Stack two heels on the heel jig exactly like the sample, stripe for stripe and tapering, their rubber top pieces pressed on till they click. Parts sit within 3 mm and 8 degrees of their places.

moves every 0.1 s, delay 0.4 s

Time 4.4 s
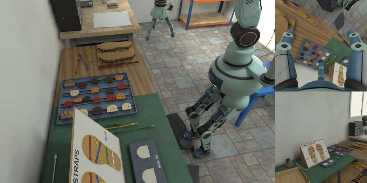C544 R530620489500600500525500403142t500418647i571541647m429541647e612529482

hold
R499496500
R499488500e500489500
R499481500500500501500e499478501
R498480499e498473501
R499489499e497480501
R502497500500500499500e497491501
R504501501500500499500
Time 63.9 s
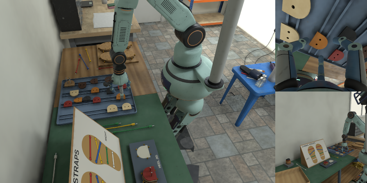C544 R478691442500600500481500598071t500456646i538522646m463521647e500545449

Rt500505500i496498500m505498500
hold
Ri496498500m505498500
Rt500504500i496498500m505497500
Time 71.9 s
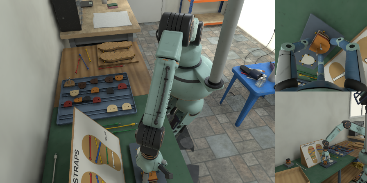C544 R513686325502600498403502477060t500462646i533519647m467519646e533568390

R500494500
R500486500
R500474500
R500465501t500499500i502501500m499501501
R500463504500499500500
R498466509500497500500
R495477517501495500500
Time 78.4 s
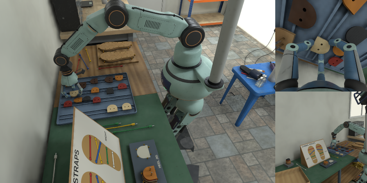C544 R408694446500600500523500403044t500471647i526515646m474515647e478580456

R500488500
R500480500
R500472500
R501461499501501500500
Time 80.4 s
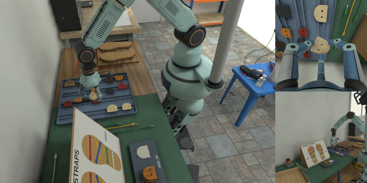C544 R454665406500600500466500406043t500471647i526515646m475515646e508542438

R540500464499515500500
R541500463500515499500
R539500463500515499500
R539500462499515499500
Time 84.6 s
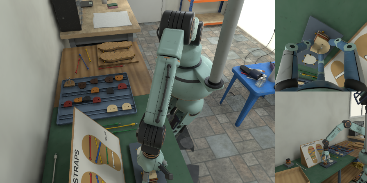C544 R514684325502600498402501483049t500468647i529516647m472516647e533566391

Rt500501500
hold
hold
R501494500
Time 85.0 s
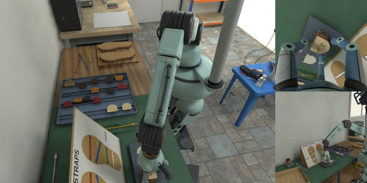C544 R514684325502600498402501483060t500462647i533519647m467519647e533566391

R501486500
R500476501
R499469502i499500500m501500500
R495470509
R490475519
R483484532
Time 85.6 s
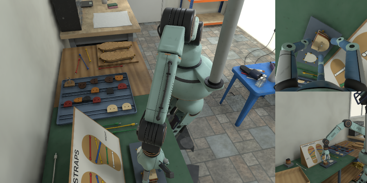C544 R514676325502600498402501483060t500463647i533519647m467519647e534563393

R477491542
R474496547
R474499548501499500500
R474500549
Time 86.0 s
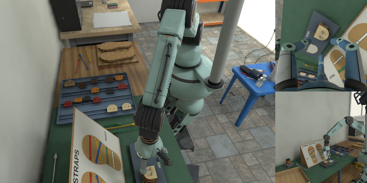C544 R510667333502600497402501483059t500463647i532519647m468519647e533553400

R474500549
R474500548501500501500
R473500548
R474500548
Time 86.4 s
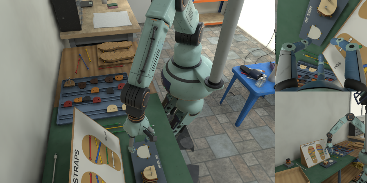C544 R497667356502600497402501482059t500463647i532519647m468519647e527544412

R474500548501499500500
R474501549
R474500548
R474500548501500501500
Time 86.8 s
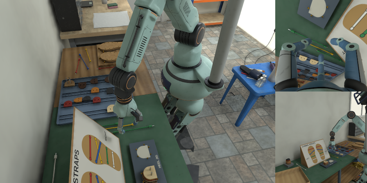C544 R487667374501600498402501482059t500463647i532519647m468519647e522539422

R474500547
R474500548
R474500549501499500500
R474500549
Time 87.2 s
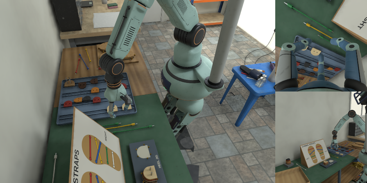C544 R475667396501600498402501481059t500463647i532519647m468519647e517537433

R474500548
R474500547501500501500
R473500549
R474500548501499501500
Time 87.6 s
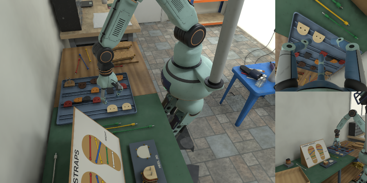C544 R464667417501600498402501480059t500463647i532519647m468519647e512536443

R474500548
R473500548
R473501549
R474502548
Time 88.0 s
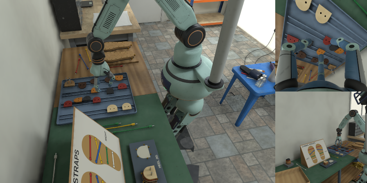C544 R453667438501600498402500479059t500463647i532519647m468519647e507538453

R474504546502499501500
R477512541
R482522533
R488529522
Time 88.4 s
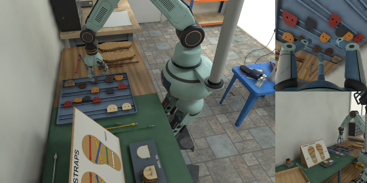C544 R441667459501600498402500479059t500463647i532519647m468519647e501542463

R494531511
R498525504
R500517501
R500508500
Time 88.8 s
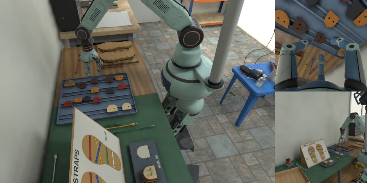C544 R433675473501600500402500478059t500463647i532519647m468519647e494550470

hold
hold
hold
hold
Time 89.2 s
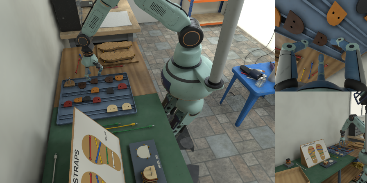C544 R432683475500600500402500478059t500463647i532519647m468519647e490555470

R500506500
R500512500
R499518501
R499521501500499500500
R500518500
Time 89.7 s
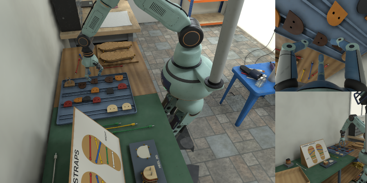C544 R433685474500600500402500478059t500463647i532519647m468519647e490555470

R500512500
R500506500
hold
hold
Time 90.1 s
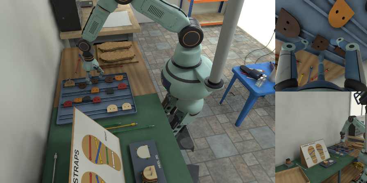C544 R432692475500600500403500477059t500463647i532519647m468519647e486561471

Rt500506500i496497500m504497500
hold
Rt500506500i496497500m504497500
Rt500506500i495498500m505498500
Rt500506500i495498500m505498500
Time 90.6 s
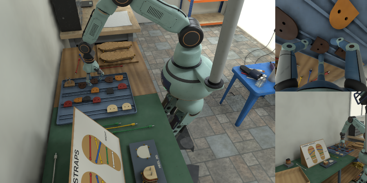C544 R432694475500600500403500477056t500464647i532518647m469518647e486562471

Rt500501500i499500500m502499500
Rt500507497i491494496m509494496
R500500500t500515494i481488492m518489492
Rt500521491i475485487m525486487
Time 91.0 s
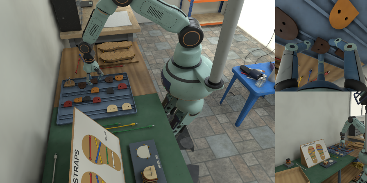C544 R432694475500600500403500477045t500471647i527516647m473516647e486562471

Rm524486488
Ri476486488
hold
hold
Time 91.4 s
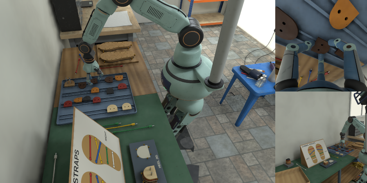C544 R432694475500600500403500477042t500472646i526515646m475515646e486562471

R500495500
R500488500
R500479500
R500470500
R501459499
R503452496
R507456487
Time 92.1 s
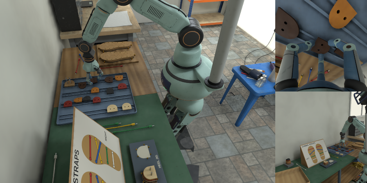C544 R432689475500600500403500477042t500472646i526515646m475515646e488558470

R512465477
R519477465
R523489457
R526496452499501499500
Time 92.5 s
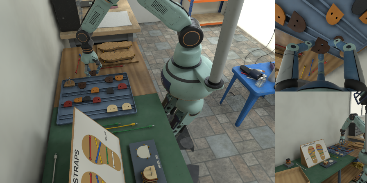C544 R433672473499600500403499477042t500472646i526515646m475515646e497547469

R527499451
R526500451
R526500451
R527500451
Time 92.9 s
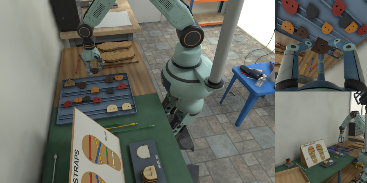C544 R442664457500600500403500477042t500472646i526515646m475515646e505539460

R527500451
R527500451
R527500452
R526500451
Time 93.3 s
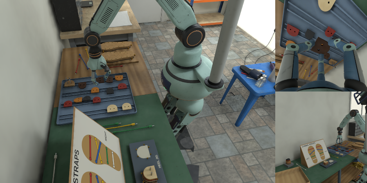C544 R455664433500600500402500478042t500472646i526515646m475515646e510536451

R526500451
R527500451t500519492i477485489
R527500450
R526500451498501499500
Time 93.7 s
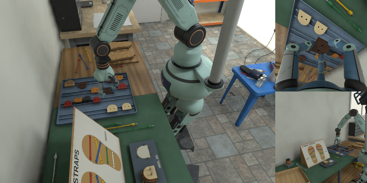C544 R465663415500600500402500478042t500472646i526515646m475515646e516534441

R526500451
R527500450
R527500450
R527500450
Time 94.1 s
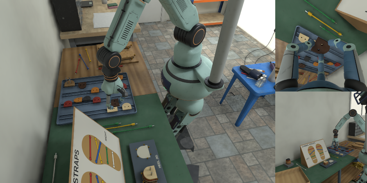C544 R478663391500600500402500478042t500472646i526515646m475515646e520536431

R527500450
R526500451
R526500451499500500500
R527500450
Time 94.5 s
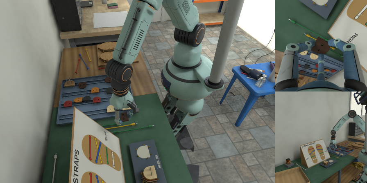C544 R488663372500600499402500479042t500472646i526515646m475515646e525539421

R527500450
R526500452
R525502455
R520506463
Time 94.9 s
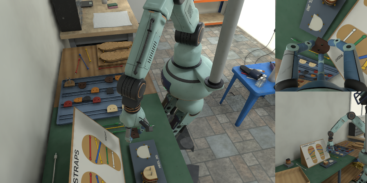C544 R500663351500600499402500479042t500472646i526515646m475515646e530545409

R515509471
R508511484
R503511495
R501507499
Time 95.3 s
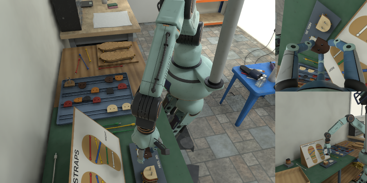C544 R511664331500600499402500479042t500472646i526515646m475515646e535553398

hold
R500500500499500500500
hold
hold
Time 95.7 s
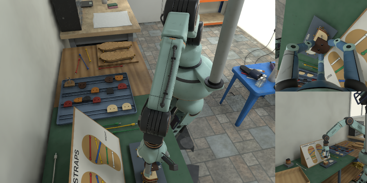C544 R514669325500600499402500479042t500472646i526515646m475515646e536558395

hold
R499507500500502499500
R499514500500503498500
R499518500
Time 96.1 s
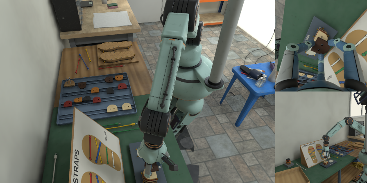C544 R514669325500600498402500479042t500472646i526515646m475515646e536557395

R500519500
R500515500
R500510500
R500508501
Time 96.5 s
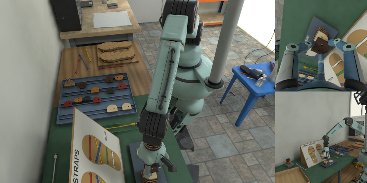C544 R514673325502600498402501482042t500472646i526515646m475515646e535560394

R500508500
R500510500
R500510500t500515494i482489492m517489492
R500507500t500505498i494496498m506496498
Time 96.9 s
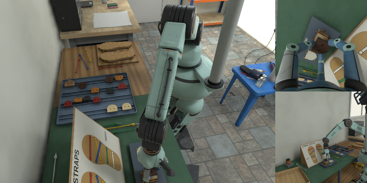C544 R514679325502600498402501482042t500472646i526515646m475515646e534563392

R500502500t500499500i501500500m499500500
Rt500497500i503502500m498502500
Rt500496500i504502500m496503500
Rt500492500i506504500m494504500
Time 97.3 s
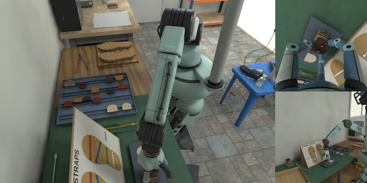C544 R514683325502600498402501482042t500472646i526515646m475515646e534566391

Rt500494500i503502500m496502500
hold
hold
hold
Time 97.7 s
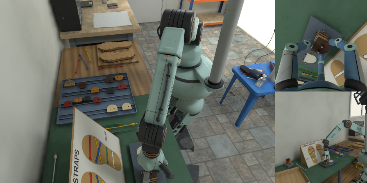C544 R514683325502600498402501482050t500468647i530517646m471517646e534565391

R500494500
R500486500
R500476501
R499469503500501500500t500494500i505503500m494503500
R497467509500503500500t500493500i506504500m493504500
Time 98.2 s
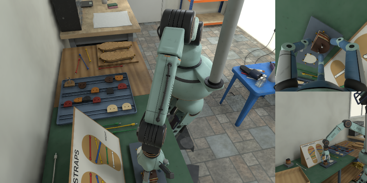C544 R514683325502600498402501482058t500463647i532518646m468518646e534565391

R494473519501506500500
R490483531501509500500
R486493542501512500500
R483498548501515500500
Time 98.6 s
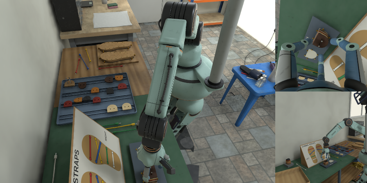C544 R514671326502600497402501483064t500460647i534520646m466520646e535557396

R480499550501516500500
R479500550501515500500
R477500550502515500500
R476500549502515500500
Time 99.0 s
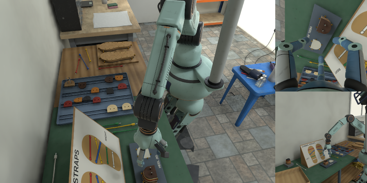C544 R509665340501600498400501498072t500456647i538522646m462522646e533546406

R476500548501515500500
R474500548501516500500
R474500547501516501500
R473500546501515501500
